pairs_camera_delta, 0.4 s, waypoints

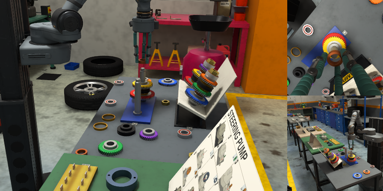R -5 -173 1488, -2 92 38, 16 -37 91, 41. Base. Camera 583, 2 -93 -38

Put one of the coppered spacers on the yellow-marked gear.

position x=+2 y=+3 z=-8 rotation rx=-0.4 ry=+0.1 rz=-0.1 grip=-8 | base forward=+0 left=+0 turn_left=+0.0
